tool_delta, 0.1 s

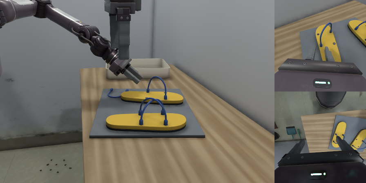R -39 98 526, 0 100 0, -23 0 97, 110. L 7 314 980, 77 61 -17, -32 13 -94, 31. Base. Camera 1221, 0 35 94, 100 -1 0

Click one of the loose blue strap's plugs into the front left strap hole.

R499499501500500500500 L498499485502489516500 B500500500
